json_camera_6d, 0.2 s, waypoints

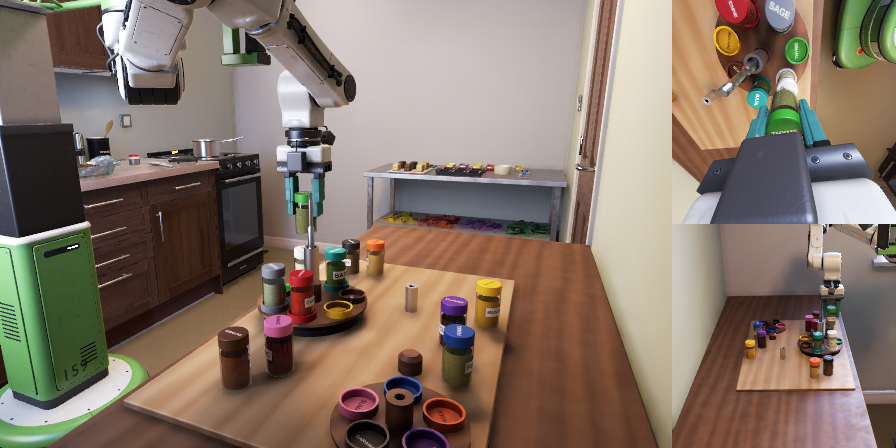R -59 -30 883, 1 97 24, -94 -7 32, 41. Base. Camera 386, -1 -97 -24
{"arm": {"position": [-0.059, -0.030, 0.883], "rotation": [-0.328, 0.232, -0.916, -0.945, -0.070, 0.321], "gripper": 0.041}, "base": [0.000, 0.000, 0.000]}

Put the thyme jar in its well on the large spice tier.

{"arm": {"position": [-0.097, -0.006, 0.862], "rotation": [-0.329, 0.231, -0.916, -0.944, -0.072, 0.321], "gripper": 0.031}, "base": [0.000, 0.000, 0.000]}
